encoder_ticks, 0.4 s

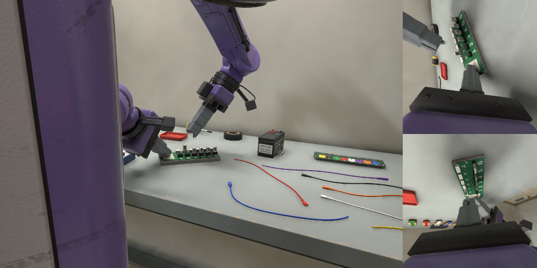R joints 114 4 -39 73 -143 98 4, 545 -369 77, 4 57 -82, -100 7 -1, 3. L joints 72 -16 80 56 -126 -40 146, 536 -289 26, 49 -59 -64, -41 50 -77, 0. Torso joints 735. Camera -106 -162 236, 92 -32 -25, -33 -95 1
3339,2098,1608,2882,418,3163,2098,3,2864,1862,2962,2681,612,1593,3707,0,735

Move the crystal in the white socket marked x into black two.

3388,2058,1625,2976,429,3128,2098,0,2852,1837,2950,2630,655,1601,3662,0,734
